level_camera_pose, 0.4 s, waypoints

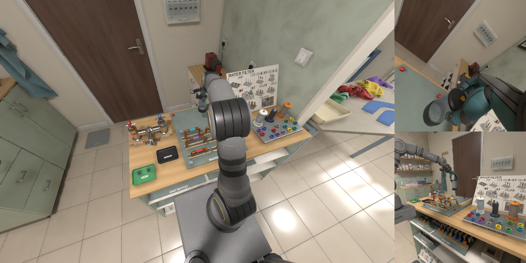R 33 468 633, -1 100 10, -7 -10 99, 43, tips 13 11 104, 18 67 105, 3 66 105. Base. Head -19 51. Camera 1545, 0 78 63, 100 0 0
R508617408499600510493490599043t500500500i500500500m500500500 B500500500 E500500

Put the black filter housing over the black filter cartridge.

R508617408499600509493490599028t501517497i500489498m500494499 B500471500
